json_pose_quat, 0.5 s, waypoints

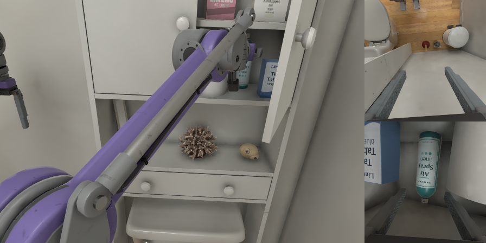R 636 -512 1444, 94 -32 -11, 33 95 1, 80. L 547 177 1212, 1 0 -100, 0 100 0, 80. Camera -78 -355 1551, 90 2 -44, 3 -100 4
{"right": {"position": [0.636, -0.512, 1.444], "rotation": [0.659, 0.125, 0.734, -0.108], "gripper": 0.080}, "left": {"position": [0.547, 0.177, 1.212], "rotation": [0.004, 0.000, 1.000, 0.000], "gripper": 0.080}}

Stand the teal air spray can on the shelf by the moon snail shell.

{"right": {"position": [0.693, -0.525, 1.434], "rotation": [0.663, 0.118, 0.731, -0.105], "gripper": 0.072}, "left": {"position": [0.552, 0.177, 1.210], "rotation": [0.001, 0.000, 1.000, 0.000]}}
